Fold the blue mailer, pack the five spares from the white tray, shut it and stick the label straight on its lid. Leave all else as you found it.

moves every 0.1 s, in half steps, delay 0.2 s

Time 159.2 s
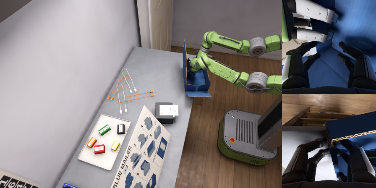C552 R586754503473595487479481404003t518493641i518512642m482518643r482499643e676706493 L571743493484576563493563423055t519532647i518461647m482468647r482532647e645703413

L500518500t500497500i500505500m500503500r500497500
L500508500t500492500i500501500m500509500r500491500
L499496502t500488500i500499500m500512500r500488500
L498484504494500500500t500491500i500501500m500508500r500491500
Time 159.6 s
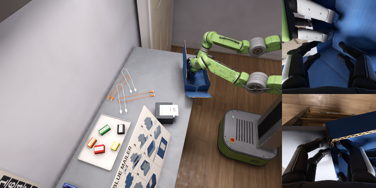C552 R586754503473595487479481404003t518493641i518512642m482518643r482500643e676706493 L571743493484576563493563423053t519531647i518462647m482469647r482531647e645703413

L498478504491500501500t500493498i500515498m500511497r500489497
L498482506487500501500t500483493i500534491m500525489r500475489
R503526497 L498488510484500502500t500498500i500501500m500502500r500499500
R503524497 L496492509482500501500i500496502m500496503r500504503
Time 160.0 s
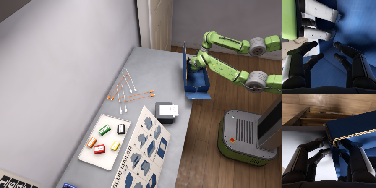C552 R586754503473595487479481404003t518493641i518512642m482519643r482500643e677706493 L571739494484579559493559420034t519519646i518469646m482482646r482518645e644700415

R503522497 L498492510480500500500t500507504i500493504
R503520497 L499492508480500500500i500503501m500495502
R503518497 L499492508481500503500
L499492508481500503500i500505500
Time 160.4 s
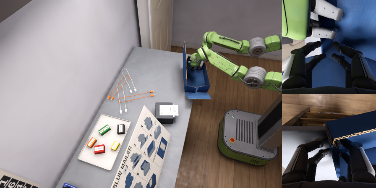C552 R586754503474596487479481404003t518493641i518512642m482518643r482500643e677706493 L571738496483586548493548413028t519518646i518474647m482483647r482517646e642696420

L499492508482500501500t500498499i500504499m500503499r500497499
L500500504t499500500i500504500m500499500r500501500
L500508500t500501500m500499500r500501500
L501514498r500501500
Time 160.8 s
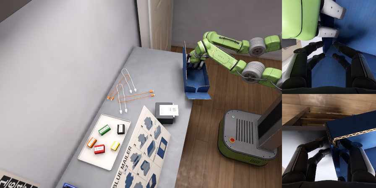C552 R586754503474596487479481404003t518493641i518512642m482518643r482500643e677706493 L571736497482591537492536407021t519517646i518480646m482483646r482517646e640692425

L500514500
L500516500
L501522498498500499500
L500526496t500499500i500503500
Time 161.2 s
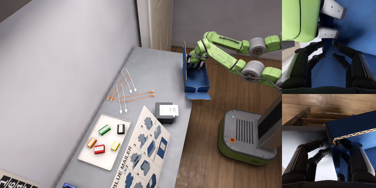C552 R586754503474596487479481404003t518493641i518512642m482518644r482499643e676706493 L571738497482591538492537407022t518519646i518480647m482482646r482518646e640692425

L499526497
L500530496i500506500
L500534496i500507500
hold
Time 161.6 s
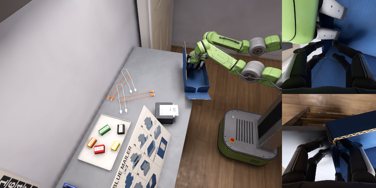C552 R586754503473596487479481404003t518493641i518512642m482518644r482499643e676706493 L571739498482591539492538408024t518518646i518478646m482482646r482518646e640693425

Li500508500
Li500509500
Li500510500
hold
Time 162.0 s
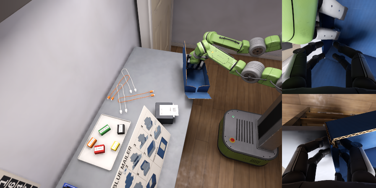C552 R586754503473596487479481404003t518493641i518512642m482518644r482499643e676706493 L571739498483590540492539408024t518518646i518478646m482482646r482518646e640693425

Li500511501
L500530494t500504500i500508501m500496500r500504500
L501516492t500508500i500503501m500492500r500508500
L501502487491498501500t500508500i500502501
L502494479486500498500i500501500
L507490468480502496500
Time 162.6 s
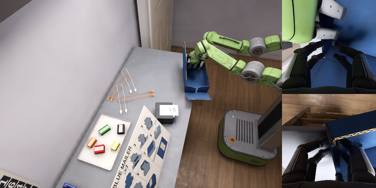C552 R586754503474596487479481404003t518493641i518512642m482519644r482500643e676706493 L571739497483591538493537407031t518524646i518477648m482476646r482524646e640693424

L514500447467504491500i500504498
L521518431459504485500i500502498
L519526430459504485500i500497499
L516538437462502486500
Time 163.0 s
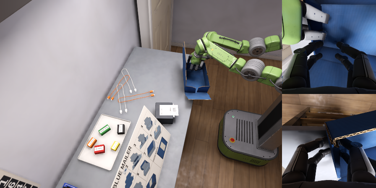C552 R586754503474596487479481404003t518493641i518512642m482519644r482500643e677706493 L574739486490598518493517402032t518526646i518478647m482474646r482526646e639688426

L509556452476502490500i500497500
Re500502500 L503570467e499532493
Re500500500 L500562478496500498500e501536492
L498544488e502524496
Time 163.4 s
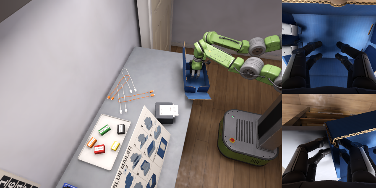C552 R586754503474596487479481404003t518493641i518512642m482519644r482500643e677706493 L576751475497600501492500400036t518526646i518475647m482474646r482526646e638690426

Re498502499 L499530497e501512498
L500528500
L501530498
Lt500500501i500499501m500501500r500499500
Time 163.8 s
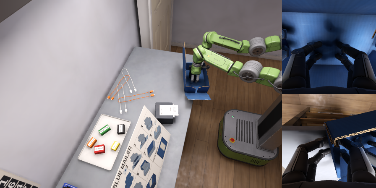C552 R586754503473596487479481404003t518493641i518512642m482519644r482499643e676705493 L575756474497600500492500400035t519527646i518476645m482474646r482526646e637692426

Lt500496500i500505500m500506499r500493499
Lt500492499i500510498m500512497r500488497
Rt501513493i500474487m500469485r500530479 Lt499490498i500514497m500515496r500485496
R503510499t501508496i500481492m500475490r500524485 Li500512497m500510497r500491497
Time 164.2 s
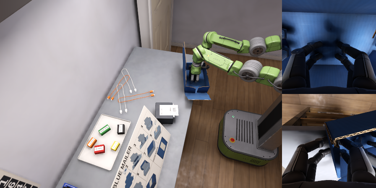C552 R586754503473596487479481404003t518493641i518512642m482519644r482499643e676705493 L575756474497600500492500400034t519527646i518476645m482479645r482521645e637692426

R501502498500498500500t501505498i500485495m500480493r500520489 Lt499493500i500503500m500501500r500499500
R493498497503496508500t500503499i500489496m500484495r500517491 Lt499503503i500488504m500487504r500514504
R484498497507494518500t500502499i500491497m500487496r500515492 Lt499504503i500487504r500514504
R475496498509494525500t500502499i500493497m500489496r500514492 Lt499504503i500487503
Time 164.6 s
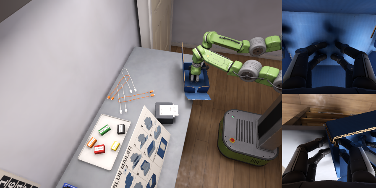C552 R586754503472595488480482404005t518492642i518512643m482518645r482498644e677706492 L575756473497600498492498400021t519523644i518486643m482485644r482515644e637692426

R471494497511494526500t500501499i500495498m500490496r500514492 Lt499503503i500487503m500491502r500506501
R469492496510494528500t500501500i500497499m500492497r500513493 Li500488503m500492502r500505501
R469490496509492530500t500501500i500498500m500493497 Lt500503502i500489503m500492501
R470488494511492531500i500499500m500494498 L512530496t501503502i500490503m500494501r500501500
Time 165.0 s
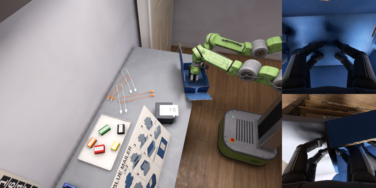C552 R581754503457590494487487402006t518490643i518512643m482518645r482497645e682710491 L574755474497600499492499400032t517525646i518477645m482476646r482526647e636691426

R470488494511494531500r500513493 Li500490503r500499500
R470486494511494531500i500499500m500495498
R471486497510494528500t500501500 Lt502503502
R482490497505496519500i500499500r500512494 Lm500500501
